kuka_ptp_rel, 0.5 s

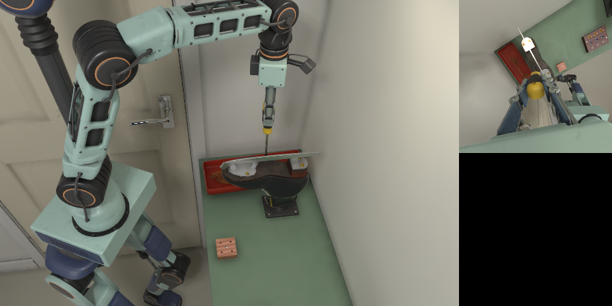R joints -19 16 30 83 -9 82 36, 385 320 1212, 2 -1 -100, 24 -97 1, 32. Torso joints 389. Base. Camera 539 -384 1891, -23 61 -76, 94 35 0

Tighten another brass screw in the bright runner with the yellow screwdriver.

PTP_REL {A1 2.16, A2 8.31, A3 5.99, A4 -9.61, A5 -6.36, A6 3.35, A7 -44.65}
GRIP(0.2)
